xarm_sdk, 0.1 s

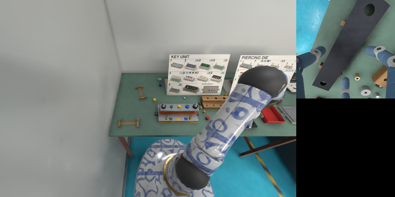R 344 -417 44, -1 1 -100, 100 -1 -1, 87, tips 0 -52 147, 45 26 146, -45 26 146. Base. Camera 15 151 688, 61 0 -79, 0 -100 0
arm.set_servo_cartesian([343.7, -416.5, 43.6, -179.6, -0.4, 89.7])
arm.set_gripper_position(523)
arm.move_thumb(0.0, -51.7, 146.7)
arm.move_index(44.8, 25.8, 146.4)
arm.move_middle(-44.7, 25.8, 146.4)
base.move(0.0, 0.0, 0.0)

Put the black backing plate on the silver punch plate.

arm.set_servo_cartesian([343.9, -417.2, 29.6, -179.7, -0.3, 89.7])
arm.set_gripper_position(525)
arm.move_thumb(0.0, -52.4, 145.9)
arm.move_index(44.6, 26.2, 146.3)
arm.move_middle(-44.6, 26.3, 146.3)
base.move(0.0, 0.1, 0.0)
